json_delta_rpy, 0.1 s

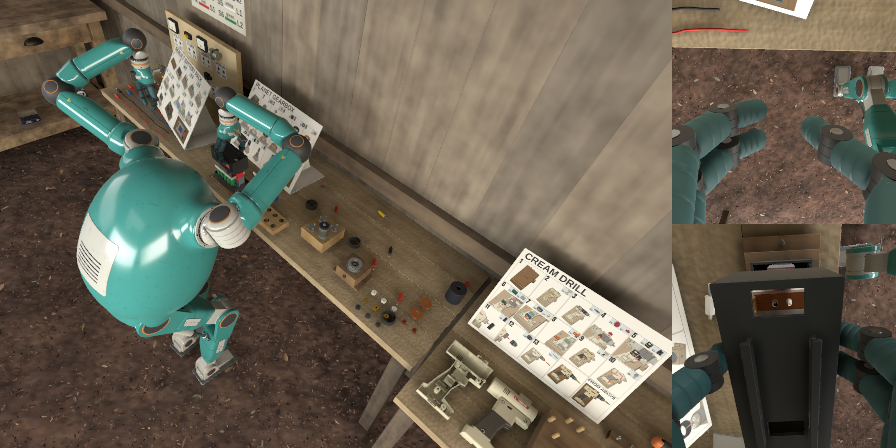R 354 109 158, 0 1 -100, -100 1 0, 63, tips 0 -41 145, 12 38 146, -12 38 147. L 257 466 237, 0 0 -100, -4 -100 0, 23, tips 0 20 146, 12 -19 147, -12 -20 147. Base. Camera -307 -892 1075, 56 40 -73, 68 -73 11

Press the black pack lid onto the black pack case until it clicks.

{"right": {"position": {"x": -0.2, "y": -1.1, "z": -6.4}, "rotation": {"roll": -0.1, "pitch": 0.2, "yaw": 0.0}, "grip": 0.38}}
